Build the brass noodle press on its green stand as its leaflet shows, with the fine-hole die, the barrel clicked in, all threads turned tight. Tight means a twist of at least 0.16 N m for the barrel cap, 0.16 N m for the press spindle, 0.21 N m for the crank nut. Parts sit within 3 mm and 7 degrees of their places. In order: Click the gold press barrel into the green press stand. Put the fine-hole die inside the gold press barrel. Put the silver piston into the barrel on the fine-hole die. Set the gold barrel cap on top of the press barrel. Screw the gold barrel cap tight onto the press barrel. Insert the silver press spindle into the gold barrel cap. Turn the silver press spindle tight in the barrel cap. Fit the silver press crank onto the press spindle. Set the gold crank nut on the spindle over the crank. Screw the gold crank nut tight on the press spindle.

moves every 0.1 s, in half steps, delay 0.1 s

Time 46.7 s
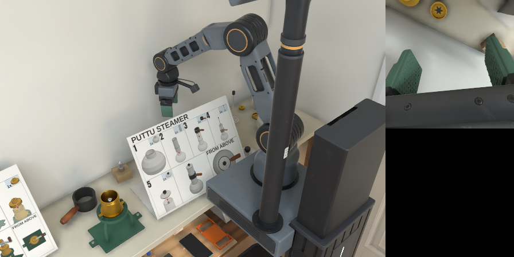C537 R476708552500600499497499400084e532615506

R540608567502430500500
R538608567502430500500
R537608563502434502500
R534606560500440502500
R527596547500450500500
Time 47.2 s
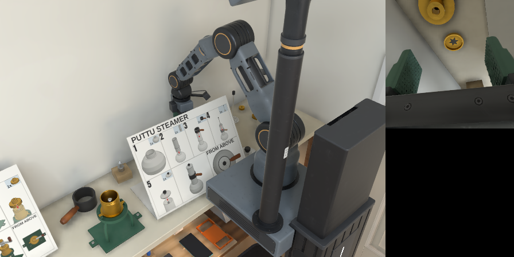C537 R485733567500600499549500413084e526624519

R520584534502464500500
R511564520502478502500
R506544509
R501522504
hold
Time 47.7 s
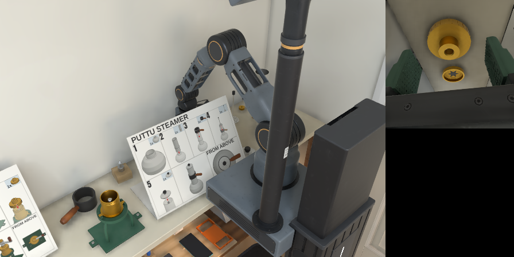C537 R489750573500600499568500427084e522635530

hold
hold
R495514497
R492528494
R490542492500498498500
R492546494
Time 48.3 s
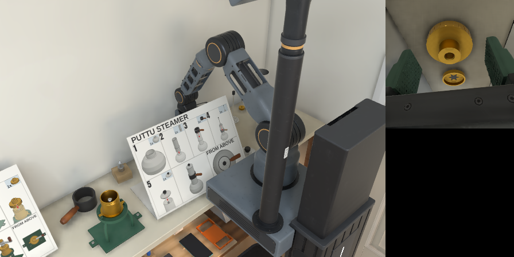C537 R488753573500600500568500427084e521637531

R495540497
R498528500
R500514500
hold
R500500500
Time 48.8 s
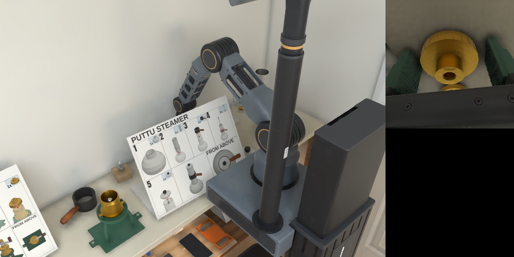C537 R487762572501600500569499427084e517643534

R500500500500500502460
R500500500500500500460
R500500500500500500460
R500500500
hold
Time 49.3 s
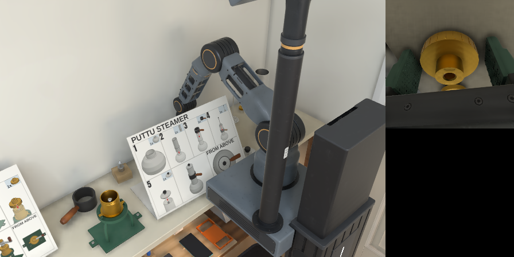C537 R487762572500600500569500427075e517643534

R500500500500500500460
R500500500500500500460
R500500500500500500490
R500500500500500500490
R500500500500500500490
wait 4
R500484500
R499466496500498500500
R487440480500484500500
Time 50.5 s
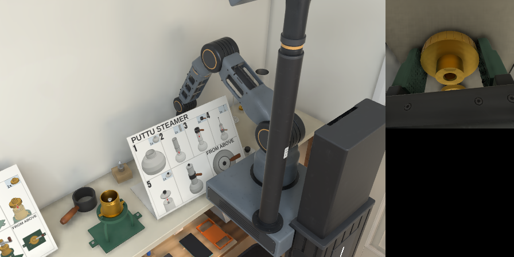C537 R487761572500600500569500427066e518643534

R477420460500468500500
R464404442500456500500
R460396433500448500500
R458392432500444500500
R457392430498444500500
